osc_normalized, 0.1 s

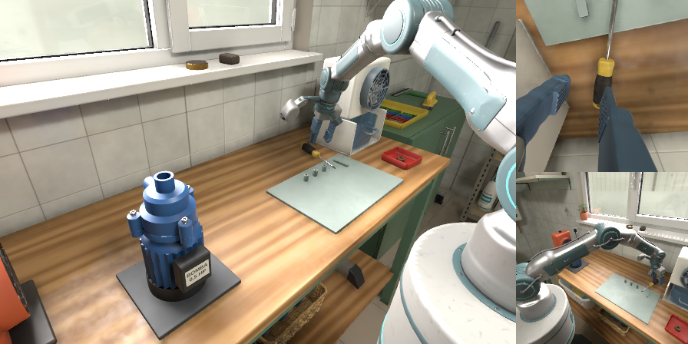R 802 -97 64, 26 3 -97, 6 100 5, 46. Base. Camera -127 487 539, 81 -31 -50, -35 -94 3

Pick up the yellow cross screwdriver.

[0.034, 0.027, 0.001, 0.010, 0.015, 0.056, -0.01, 0.000, 0.000, 0.000]
